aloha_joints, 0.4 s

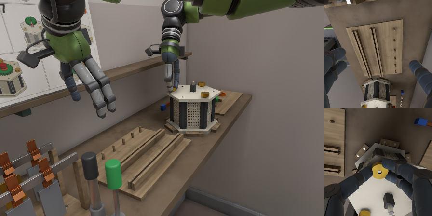R joints -25 20 64 38 -83 89, 508 51 139, 1 -4 -100, 37 -93 4, 14, tips 0 -16 144, 12 14 145, -12 17 146. L joints 36 4 94 35 -76 138, 475 402 202, -3 -21 -98, 99 -14 0, 99, tips 0 59 146, 12 -58 147, -12 -57 147. Torso joints 842. Base. Camera 102 666 351, 55 -75 -36, -81 -58 -3
[0.623, 0.061, 1.647, 0.619, -1.322, 2.416, 0.79, 0.000, 0.059, 0.146, 0.012, -0.058, 0.147, -0.012, -0.057, 0.147, -0.442, 0.344, 1.110, 0.664, -1.444, 1.554, 0.11, 0.000, -0.016, 0.144, 0.012, 0.014, 0.145, -0.012, 0.017, 0.146, 0.842, 0.000, 0.000, 0.000]

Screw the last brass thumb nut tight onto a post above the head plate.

[0.623, 0.061, 1.647, 0.619, -1.322, 2.415, 0.79, 0.000, 0.059, 0.146, 0.012, -0.058, 0.147, -0.012, -0.058, 0.147, -0.507, 0.182, 1.334, 0.331, -0.915, 2.590, 0.00, 0.000, 0.011, 0.129, 0.012, -0.006, 0.136, -0.012, -0.007, 0.135, 0.842, 0.000, 0.000, 0.000]
